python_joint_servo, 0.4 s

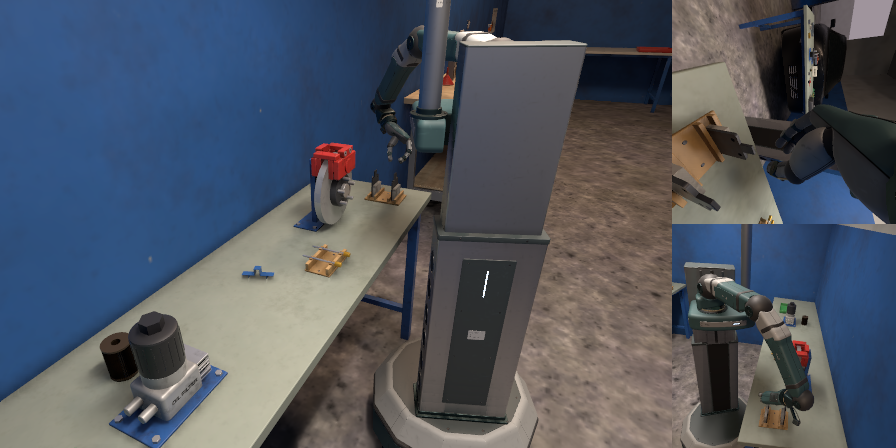R joints -29 79 60 95 124, 429 226 162, -64 22 -74, -33 -94 0, 24, tips 15 27 124, 21 66 125, 4 66 125. Torso joints 809. Base. Camera -1090 285 671, 88 10 -46, 10 -99 -1
arm.servo_j([-0.503, 1.384, 1.039, 1.659, 2.156])
arm.gripper.move(0.024)
arm.move_thumb(0.015, 0.027, 0.124)
arm.move_index(0.021, 0.066, 0.125)
arm.move_middle(0.004, 0.066, 0.125)
torso.move(0.809)
base.move(0.000, 0.000, 0.000)

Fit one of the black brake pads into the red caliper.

arm.servo_j([-0.495, 1.458, 0.957, 1.674, 2.144])
arm.move_thumb(0.015, 0.028, 0.124)
